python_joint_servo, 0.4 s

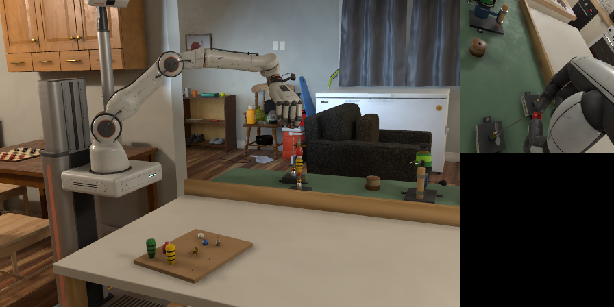R joints -40 42 56 -64 91 57, 698 376 227, 0 -1 -100, 80 -60 0, 2, tips 24 49 154, 26 82 156, 9 62 95, -14 59 84, -31 58 76. Torso joints 522. Base. Camera 1377 -1389 535, -47 86 -21, 88 47 -3
arm.servo_j([-0.703, 0.736, 0.975, -1.124, 1.583, 1.002])
arm.gripper.move(0.002)
arm.move_thumb(0.024, 0.049, 0.154)
arm.move_index(0.026, 0.082, 0.156)
arm.move_middle(0.009, 0.062, 0.095)
arm.move_ring(-0.014, 0.059, 0.084)
arm.move_little(-0.031, 0.058, 0.076)
torso.move(0.522)
base.move(0.000, 0.000, 0.000)

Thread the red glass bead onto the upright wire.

arm.servo_j([-0.708, 0.781, 0.922, -1.128, 1.596, 0.995])
arm.gripper.move(0.000)
arm.move_thumb(0.025, 0.052, 0.153)
arm.move_index(0.026, 0.079, 0.155)
arm.move_middle(0.009, 0.063, 0.095)
arm.move_little(-0.030, 0.057, 0.076)
